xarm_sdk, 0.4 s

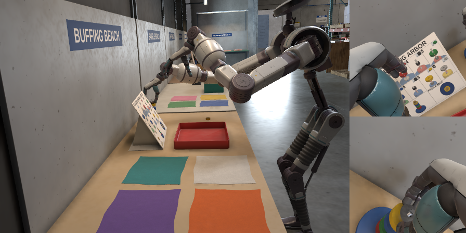R 1006 -154 164, 1 0 -100, 100 0 1, 31, tips 22 31 153, 30 82 155, 6 82 154. L 776 151 376, 0 0 -100, -100 0 0, 119, tips 22 14 152, 30 -130 154, 6 -130 154. Base. Camera 614 2005 586, 10 -96 -24, -99 -9 -5
right.set_servo_cartesian([1006.1, -154.3, 163.5, 179.5, 0.1, 90.0])
right.set_gripper_position(222)
right.move_thumb(22.1, 30.8, 153.1)
right.move_index(29.6, 82.5, 154.6)
right.move_middle(5.6, 82.2, 154.3)
left.set_servo_cartesian([776.2, 150.8, 375.6, 180.0, 0.1, -90.0])
left.set_gripper_position(850)
left.move_thumb(21.6, 13.6, 151.9)
left.move_index(29.9, -129.6, 153.6)
left.move_middle(5.8, -130.1, 154.5)
base.move(0.0, 0.0, 0.0)

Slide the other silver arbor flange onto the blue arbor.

right.set_servo_cartesian([1006.3, -154.8, 163.0, 179.5, 0.0, 90.0])
right.set_gripper_position(243)
right.move_thumb(22.2, 30.1, 153.1)
right.move_index(29.9, 84.4, 154.9)
right.move_middle(5.6, 84.4, 154.4)
left.set_servo_cartesian([776.3, 150.6, 375.6, 180.0, 0.1, -90.0])
base.move(-0.1, -0.1, 0.0)
